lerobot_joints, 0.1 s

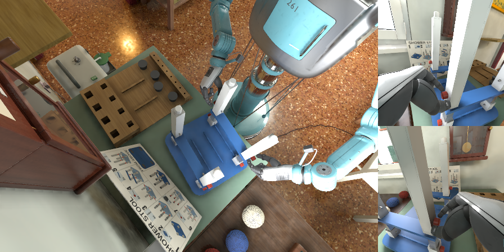R joints 16 23 -45 108 6 -48 83, 447 -10 956, 14 70 -70, 98 -20 0, 15, tips 14 26 124, 15 67 126, 7 45 68. L joints 22 41 -19 78 92 -54 -6, 494 256 958, -13 -69 -71, -98 18 0, 15, tips 14 -26 124, 15 -68 125, 7 -44 67. Torso joints 430. Base. Camera 809 162 1732, -26 -20 -95, -75 66 7
{"right_j1.pos": 16.2, "right_j2.pos": 22.8, "right_j3.pos": -45.4, "right_j4.pos": 108.4, "right_j5.pos": 6.4, "right_j6.pos": -47.7, "right_j7.pos": 82.8, "right_grip.pos": 16, "right_thumb_x.pos": 14.5, "right_thumb_y.pos": 26.2, "right_thumb_z.pos": 123.9, "right_index_x.pos": 15.0, "right_index_y.pos": 67.3, "right_index_z.pos": 125.5, "right_middle_x.pos": 6.8, "right_middle_y.pos": 44.9, "right_middle_z.pos": 67.6, "left_j1.pos": 22.0, "left_j2.pos": 41.1, "left_j3.pos": -19.4, "left_j4.pos": 78.2, "left_j5.pos": 92.1, "left_j6.pos": -54.3, "left_j7.pos": -5.6, "left_grip.pos": 15, "left_thumb_x.pos": 13.9, "left_thumb_y.pos": -26.2, "left_thumb_z.pos": 123.9, "left_index_x.pos": 15.4, "left_index_y.pos": -67.9, "left_index_z.pos": 125.4, "left_middle_x.pos": 6.6, "left_middle_y.pos": -44.0, "left_middle_z.pos": 67.0, "t1.pos": 429.7, "forward.pos": 0.0, "left.pos": 0.0, "turn_left.pos": 0.0}

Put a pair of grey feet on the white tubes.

{"right_j1.pos": 16.2, "right_j2.pos": 23.6, "right_j3.pos": -45.1, "right_j4.pos": 109.5, "right_j5.pos": 7.1, "right_j6.pos": -48.2, "right_j7.pos": 82.8, "right_grip.pos": 15, "right_thumb_x.pos": 15.5, "right_thumb_y.pos": 26.5, "right_thumb_z.pos": 124.9, "right_index_x.pos": 15.2, "right_index_y.pos": 67.1, "right_index_z.pos": 125.5, "right_middle_x.pos": 6.8, "right_middle_y.pos": 43.5, "right_middle_z.pos": 72.0, "left_j1.pos": 22.4, "left_j2.pos": 41.5, "left_j3.pos": -19.2, "left_j4.pos": 78.1, "left_j5.pos": 92.4, "left_j6.pos": -54.8, "left_j7.pos": -5.5, "left_grip.pos": 15, "left_thumb_x.pos": 14.8, "left_thumb_y.pos": -26.4, "left_thumb_z.pos": 123.9, "left_index_x.pos": 15.5, "left_index_y.pos": -67.5, "left_index_z.pos": 125.4, "left_middle_x.pos": 6.6, "left_middle_y.pos": -43.2, "left_middle_z.pos": 72.6, "t1.pos": 429.8, "forward.pos": 0.0, "left.pos": 0.0, "turn_left.pos": 0.0}
